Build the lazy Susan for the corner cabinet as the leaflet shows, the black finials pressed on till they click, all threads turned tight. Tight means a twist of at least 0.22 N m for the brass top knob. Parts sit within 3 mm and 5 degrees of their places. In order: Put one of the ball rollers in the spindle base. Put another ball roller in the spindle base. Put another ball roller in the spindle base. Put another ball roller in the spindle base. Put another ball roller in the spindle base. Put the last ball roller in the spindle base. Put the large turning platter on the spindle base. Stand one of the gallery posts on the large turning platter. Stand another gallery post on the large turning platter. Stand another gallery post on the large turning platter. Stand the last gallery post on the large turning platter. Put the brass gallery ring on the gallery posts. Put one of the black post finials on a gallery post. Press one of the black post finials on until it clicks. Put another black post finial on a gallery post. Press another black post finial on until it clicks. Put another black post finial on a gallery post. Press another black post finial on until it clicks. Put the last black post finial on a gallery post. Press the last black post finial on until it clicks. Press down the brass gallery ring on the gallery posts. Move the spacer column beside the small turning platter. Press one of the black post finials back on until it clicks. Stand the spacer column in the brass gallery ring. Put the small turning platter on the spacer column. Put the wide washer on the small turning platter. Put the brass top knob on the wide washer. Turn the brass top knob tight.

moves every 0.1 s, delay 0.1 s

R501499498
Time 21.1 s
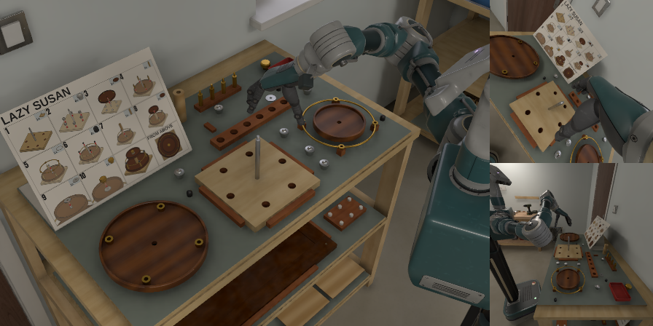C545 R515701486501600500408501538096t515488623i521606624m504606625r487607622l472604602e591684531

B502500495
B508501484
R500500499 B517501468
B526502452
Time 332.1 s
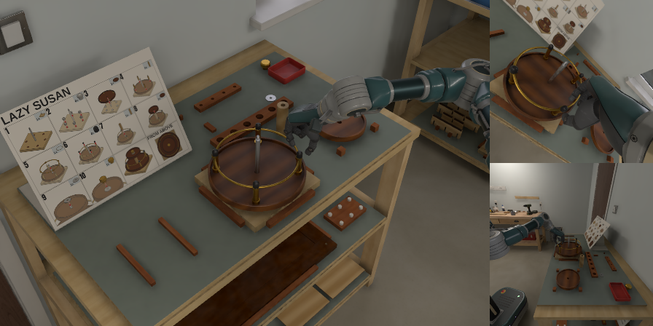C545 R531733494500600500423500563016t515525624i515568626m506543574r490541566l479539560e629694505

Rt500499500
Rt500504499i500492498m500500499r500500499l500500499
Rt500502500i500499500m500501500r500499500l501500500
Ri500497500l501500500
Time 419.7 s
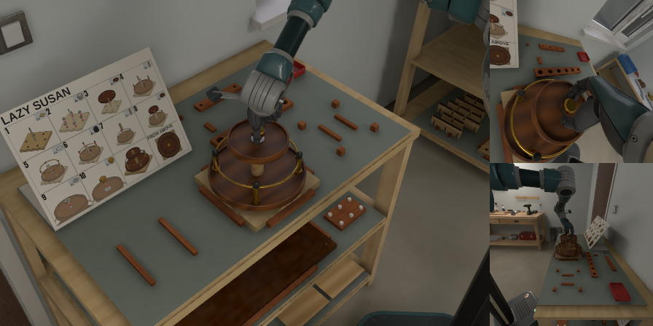C545 R505721495501600500498500600042t515518624i524575625m506575626r490540566l478539559e547634528

R501498499500445500500
R502499499500445500500
R502499499500445501500e537502538
R501499499499446501500e544514540
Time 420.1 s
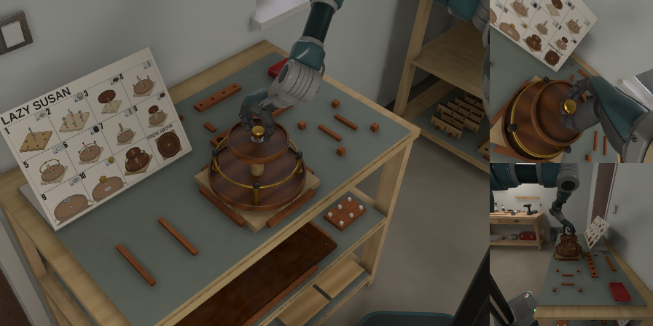C545 R505721496502600501426501567042t515518624i524575625m506575626r490540566l478539559e556629540

R501500500499447500500e545516537
R500499501500450500500
R500499501500454501500
R500500499499458501500
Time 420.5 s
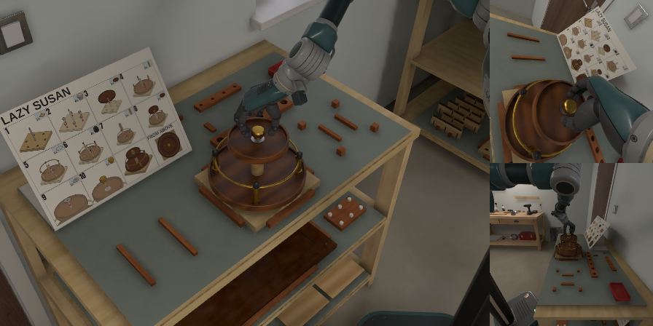C545 R506721496502600502400502496042t515518624i524575625m506575626r490540566l478539559e572632554

R499499499498472501500
R498498500499489501500
R500499500500498500500
hold
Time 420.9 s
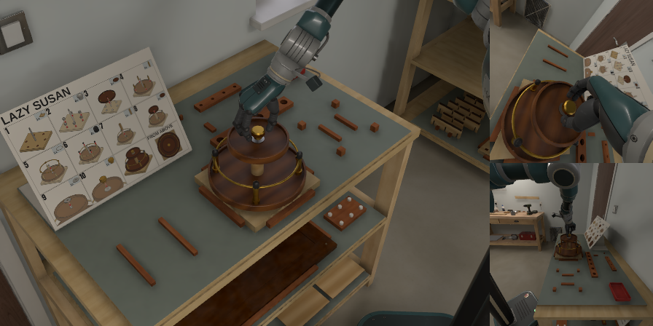C545 R505721495500600501410501456042t515518624i524575625m506575626r490540566l478539559e575627556

hold
Rt500502500i500498500m500498500
Rt500505500i500494500m500494500
hold
Rt500505500i500494500m500494500
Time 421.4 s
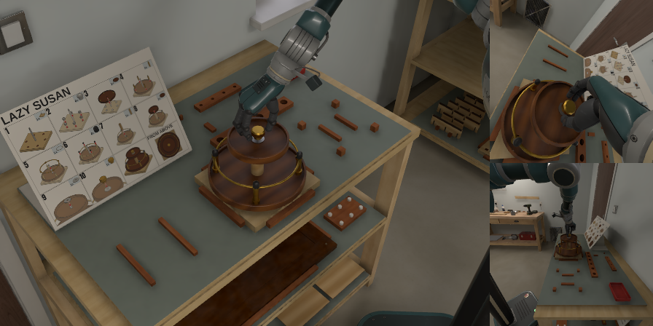C545 R505721496501600501410501456038t515520624i524573626m506573626r490540566l478539559e575627556

Rt500504500i500494500m500494500
Rt500501500i500494500m500494500
Ri499499500m500498500
Rt500508498i499497499m500496498r500500499
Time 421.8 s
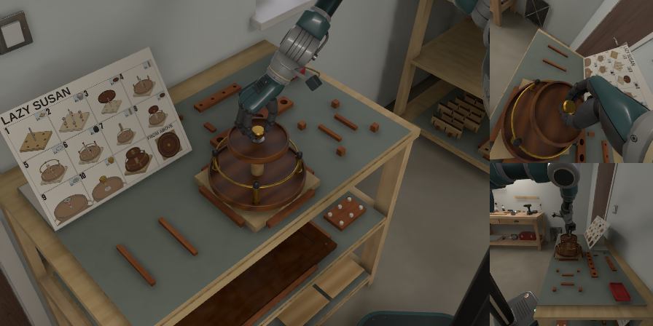C545 R505721496501600501410501456028t515523625i524566626m506567626r490540566l478539559e575627556

Rt501517496i499494498m500494497r500500497l501500498
Rt502522494i499490497m500491496
Rm500490496r500500497l501501497
Ri498489497m499489496r500500497
Rl501500498
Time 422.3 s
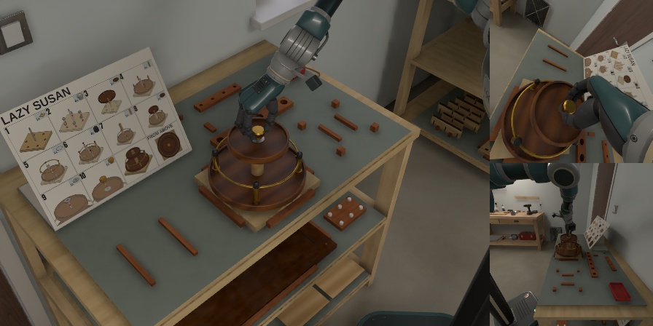C545 R505721496501600501410501456026t515525624i524566625m506567625r490540562l479540556e575627556

Rr500500497l500500498
R501499499
R501499499500501500500t502521494m500490496r500501497l500500498
R501500499500509500500e505512504
R501500499500520500500r500501497l500501498
R501500500500535500500
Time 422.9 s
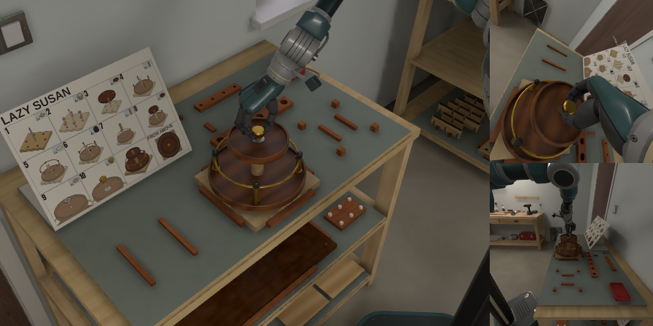C545 R505721495501600501408501460025t515525624i524565625m506566625r490541559l479540553e575629556

R501500500500547500500
R501500500500554500500r500501499l500501499e475515483
R501500499500556500500
R501500499501556500500
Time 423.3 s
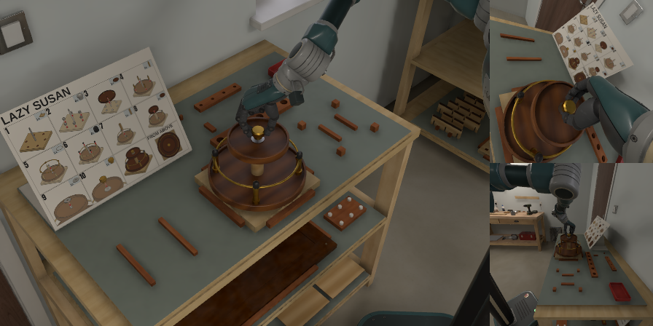C545 R505721496501600500402501521025t515525624i524565626m506566625r490541557l478541552e571637553

R501500500501556500500
R501500500501556500500e468513467
R502501500501556499500
R502501499500555499500
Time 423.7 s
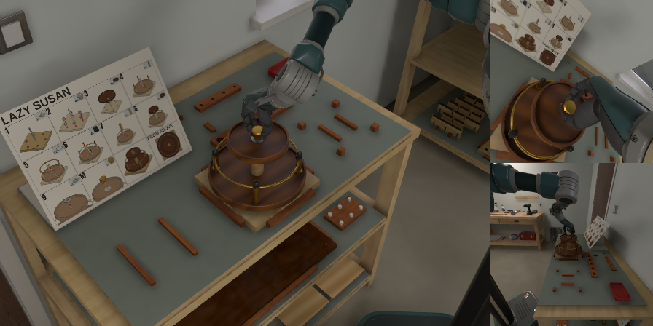C545 R505721496500600500448500585025t515525624i524565626m506566625r490542556l478542551e557642541

R502501499500555499500e478503471
R502501499500555499500e476486469
R502501498500556499500e478479470
R502501498500556500500e486490479
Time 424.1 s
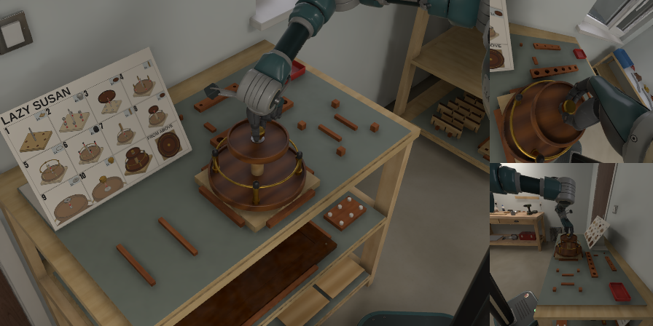C545 R505721496500600501515499599025t515525624i524565625m506566625r490542556l478542551e548643528

R502501498500556500500
R502501498500556500500
R502501498499555500500
R502501498499555501500
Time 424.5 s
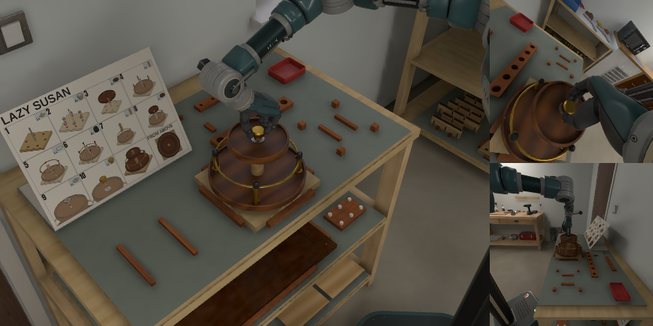C545 R505721496501600501588499548025t515525624i524565626m506566625r490542556l478542551e545643523

R501501498500556501500
R501501498500556500500
R501501498499555501500
R501501498499555501500
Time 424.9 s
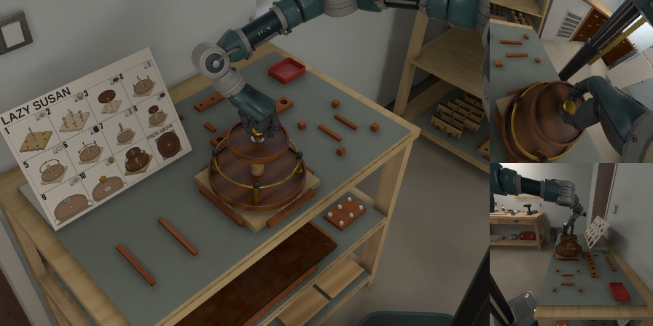C545 R505721496501600502598499480025t515525624i524565626m506566625r490542556l478542551e549647529

R501501498499556501500
R500501499500556501500
R500500499500556502500
R500500499500556502500
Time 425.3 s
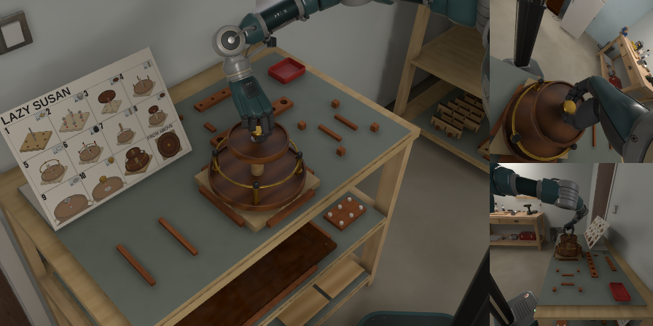C545 R506721495502600501545500411025t515525624i524565625m506566625r490542556l478542551e561648544

R500500500500554502500
R500500499499538502500
R500499499
hold
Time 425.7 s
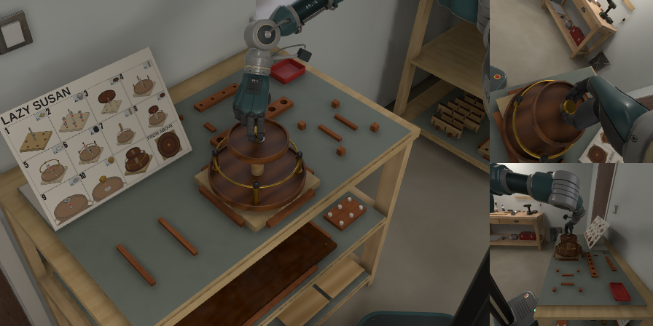C545 R506721495502600501480502402025t515525624i524565626m506566625r490542556l478542551e575645555

hold
Rt501513497i499494498m500494498
Rt500502500i500499500m500499500
Rt500499500i500501500m500501500
Rt500499500i500501500m500502500
Rt500499500i500502500m500502500
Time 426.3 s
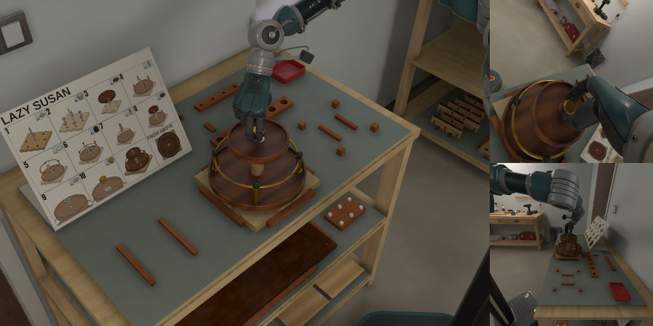C545 R506721495501600500473501404027t515524625i524566626m506567626r490542556l478542551e576645556

R501500499500501500500t500498500i500502500m500503500
Rt500493500i499509500m500507500r500499502l500499502
Rr500499504
Rt500497500i499506500l501498505
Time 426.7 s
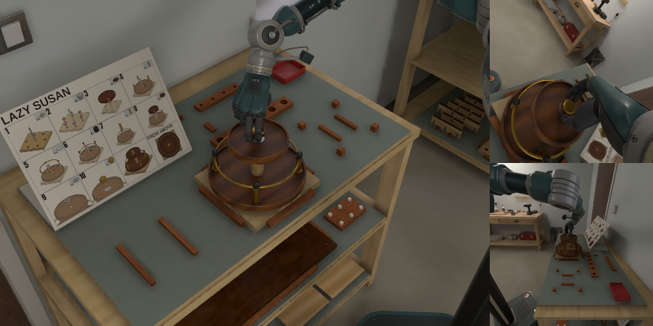C545 R505722495501600500472501404038t515519625i524572626m506572625r490541557l478541552e576645556

R501499499r500499506l500499504
R501499499500496500500l500500503
R501499500500485500500t500501500i500499500r500499504l500500503
R501500500501472500500
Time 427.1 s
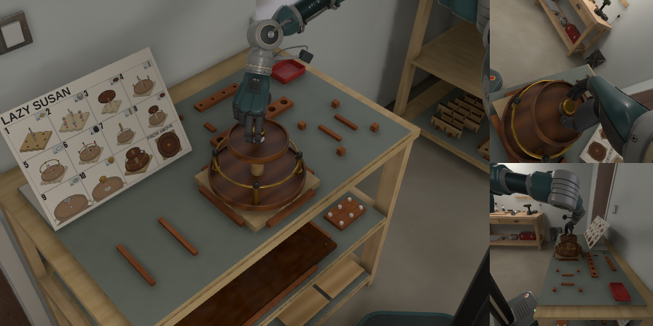C545 R505721495501600500474501403043t515518625i523576626m506575625r490540563l478540556e576645556

R500501499501459500500r500500502l501499502e470505478
R501501497500449499500
R501499497500445499500
R502500498500444499500l500500501
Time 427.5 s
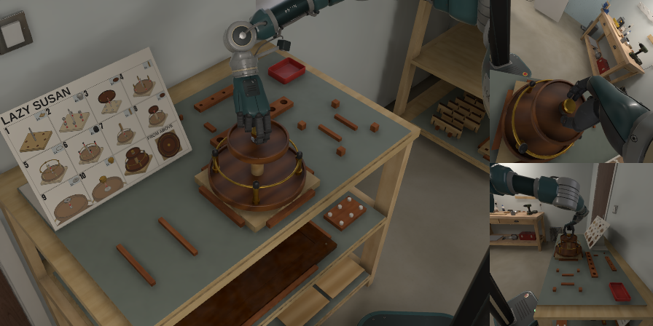C545 R505722495501600500538500408042t515518625i523575626m506575625r490540566l479539559e565648547

R502499499501445500500
R502499498501445500500
R501499499501444500500
R501499499501444499500
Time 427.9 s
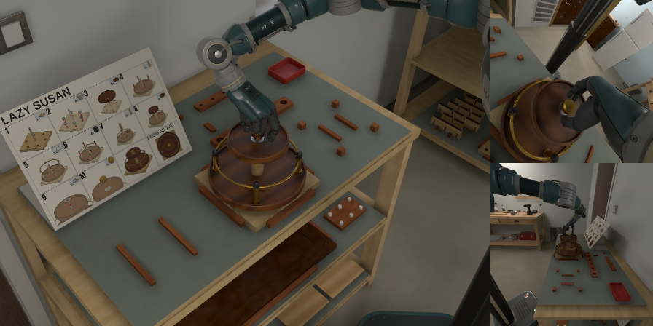C545 R505722495500600500593500464042t515518625i523575626m506575625r490540566l479539560e552648533

R501499499501444500500
R502500499501444500500e487487483
R501499499501445500500e490479488
R501499499501445500500
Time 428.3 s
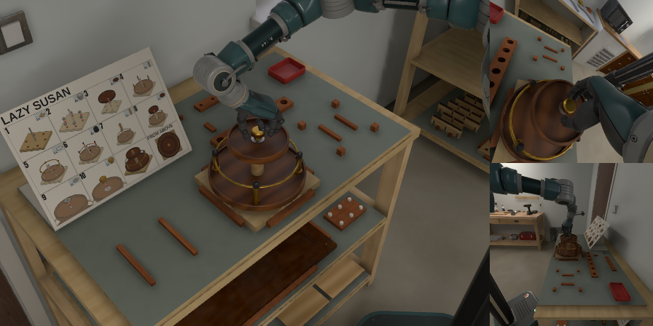C545 R505722495501600500590499543042t515518625i523575626m506575625r490540566l479539560e546645524

R501499499501445500500e500481502
R502499499500445500500
R502499499500445500500
R502499499500445500500
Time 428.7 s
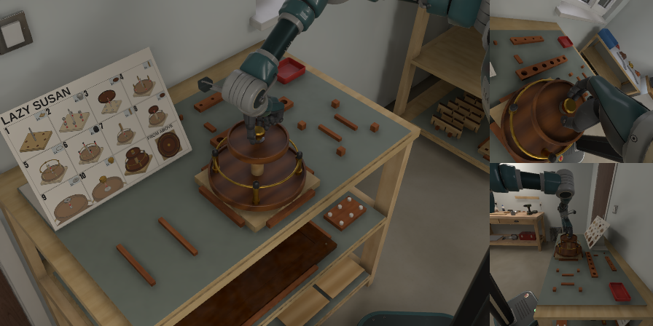C545 R505722496501600500532499595042t515518625i523575626m506575625r490540566l479539560e545637524

R501499499500445500500
R501499499500445500500
R501499499500445501500
R502499499500445501500e530496536
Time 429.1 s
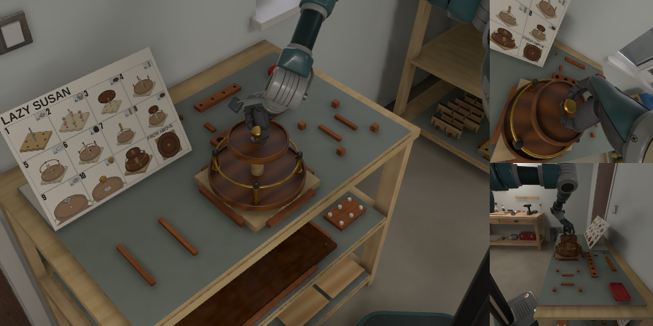C545 R505722496502600501462500593042t515518625i523575626m506575625r490540566l479539560e550630532

R502499500500445500500e538505541
R501499500500445500500e544511542
R501499500499445500500e547515539
R501499501499447501500
